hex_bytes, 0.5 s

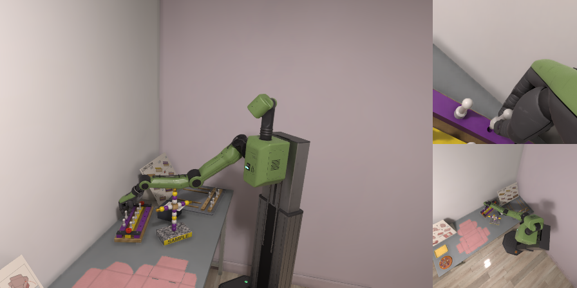R -466 809 1339, 0 100 0, -100 0 1, 0, tips 15 37 124, 16 56 125, 7 45 63, -11 43 56. Base. Camera 895, 2 26 96, 100 -6 0

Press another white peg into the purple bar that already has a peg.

7E8808864800800800FFF800800800800800800800800800800800800800800800
